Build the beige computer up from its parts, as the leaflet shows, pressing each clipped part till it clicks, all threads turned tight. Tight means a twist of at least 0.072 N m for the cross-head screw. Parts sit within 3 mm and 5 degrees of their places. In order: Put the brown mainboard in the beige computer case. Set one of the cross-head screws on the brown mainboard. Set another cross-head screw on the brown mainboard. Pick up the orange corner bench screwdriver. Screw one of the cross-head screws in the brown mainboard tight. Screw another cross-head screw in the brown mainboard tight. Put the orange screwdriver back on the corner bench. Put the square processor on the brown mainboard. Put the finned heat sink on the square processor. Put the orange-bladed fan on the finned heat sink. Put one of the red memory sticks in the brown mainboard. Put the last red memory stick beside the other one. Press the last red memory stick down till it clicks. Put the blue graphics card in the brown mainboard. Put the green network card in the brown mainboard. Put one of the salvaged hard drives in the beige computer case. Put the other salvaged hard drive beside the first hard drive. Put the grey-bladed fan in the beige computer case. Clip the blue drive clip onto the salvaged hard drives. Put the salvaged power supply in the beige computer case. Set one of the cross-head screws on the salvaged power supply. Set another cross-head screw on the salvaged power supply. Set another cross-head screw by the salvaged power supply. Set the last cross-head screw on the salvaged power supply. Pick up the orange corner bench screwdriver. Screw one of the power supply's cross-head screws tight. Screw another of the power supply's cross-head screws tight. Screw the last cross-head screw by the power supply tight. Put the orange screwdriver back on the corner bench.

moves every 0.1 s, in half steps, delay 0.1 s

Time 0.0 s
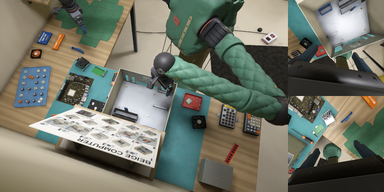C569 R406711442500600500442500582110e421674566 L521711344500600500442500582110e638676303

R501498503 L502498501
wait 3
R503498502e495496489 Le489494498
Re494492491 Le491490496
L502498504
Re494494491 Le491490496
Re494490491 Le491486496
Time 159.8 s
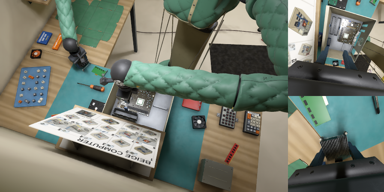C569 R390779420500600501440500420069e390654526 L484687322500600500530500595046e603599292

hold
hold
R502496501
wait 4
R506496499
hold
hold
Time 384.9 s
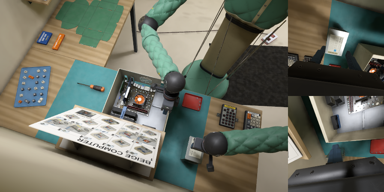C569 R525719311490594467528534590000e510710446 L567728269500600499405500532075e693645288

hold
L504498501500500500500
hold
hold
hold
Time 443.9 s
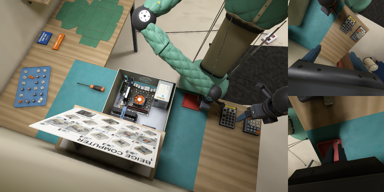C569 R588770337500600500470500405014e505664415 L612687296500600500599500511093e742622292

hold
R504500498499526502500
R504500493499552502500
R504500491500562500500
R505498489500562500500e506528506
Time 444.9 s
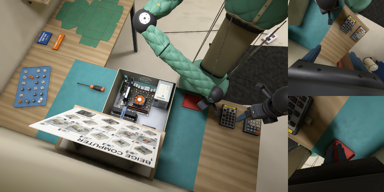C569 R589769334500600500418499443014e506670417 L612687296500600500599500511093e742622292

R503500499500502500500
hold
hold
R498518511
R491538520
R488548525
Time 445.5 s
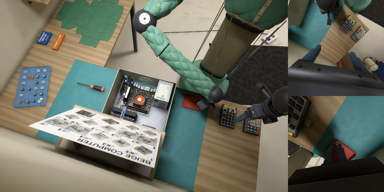C569 R588770334500600500416500446014e505671417 L612687296500600500599500511093e742622292

R488544521
R494538515
R501530506e508516498
R503520499e509510494
R504512498e508514498
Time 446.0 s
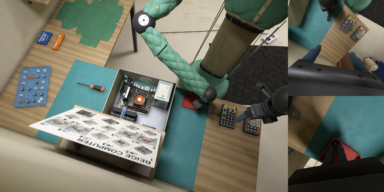C569 R585781339500600500416500446014e505676421 L612687297500600500599500511093e742622292

hold
R503502502
hold
hold
R504498501500500500493
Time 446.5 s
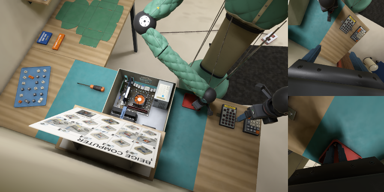C569 R585783338500600500416500446014e506677421 L612687296500600500599500511093e742622292

hold
R503500499
hold
R503500502500500500497
hold
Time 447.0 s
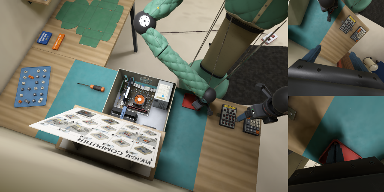C569 R585783338500600500416500446004e506677421 L612687296500600500599500511093e742622292

hold
R503500499
hold
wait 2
R503500502502500501511
hold
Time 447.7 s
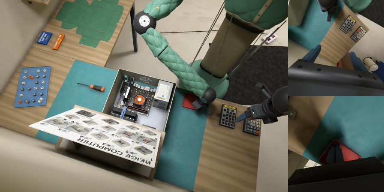C569 R585783338500600500416500446003e506677421 L612687296500600500599500511093e742622292

hold
hold
R503492499
R503480499
R508468496
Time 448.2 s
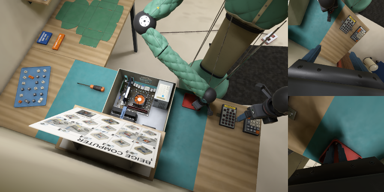C569 R585782338500600500416500447014e506677421 L612687296500600500599500511093e742622292

R512460489
R515454481
R516452480e506480480
R514462483
R508480491
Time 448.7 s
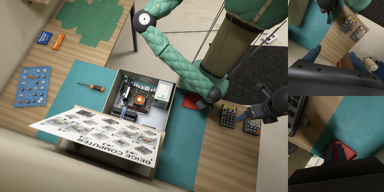C569 R588771334500600500416500446014e506672418 L612687296500600500599500511093e742622292

R506494499
hold
hold
R501502503500474500486
R498506506500448500500
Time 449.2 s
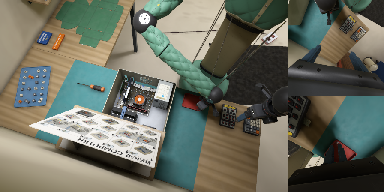C569 R588770334500600500416500445014e506670417 L612687296500600500599500511093e741622292

R498506506499436502500e499488494
R499508509499436502500
R498506506500440500500
R498506506500450500500e499490497
R501504503500466500500
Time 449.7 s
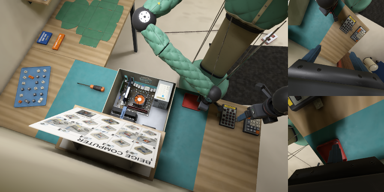C569 R587771336500600500458500409000e505666416 L612687296500600500599500511093e742622292

R503502502500480500500
hold
R502498501500498500500
R502498501
hold
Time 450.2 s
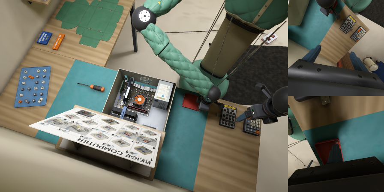C569 R587772336500600500470500405000e505664415 L612687296500600500599500511093e742622292

R503504502
R503520499
R503538499
R503542499
R503534499
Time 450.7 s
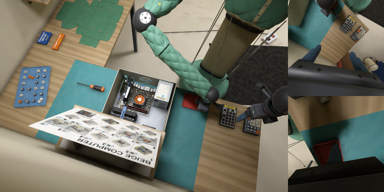C569 R587777336500600500470500405000e506667415 L612687297500600500599500511093e742622292

R503522499
R503514502
R500508507
R497508512
R494506515502500501500
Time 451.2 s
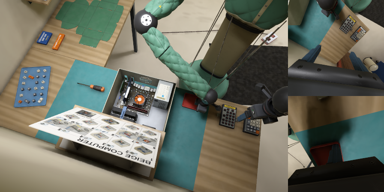C569 R586781336500600499470500405000e507670416 L612687296500600500599500511093e742622292

R494506515e497504505
R493506514
R493506514
R494500515
R495494514
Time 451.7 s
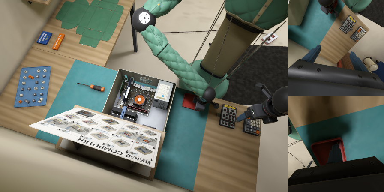C569 R584781339500600500470500405000e505669418 L612687296500600500599500511093e741622292

R499478509
R502462504
R504448501
R504444501
R504460501
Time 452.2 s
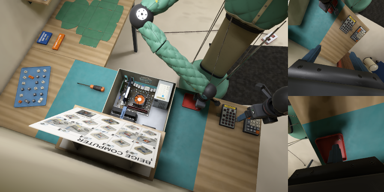C569 R583773341500600500470500405000e502665420 L612687296500600500599500511093e742622292

Re500498500
hold
hold
R503500495500528500515
R504500491500558500500
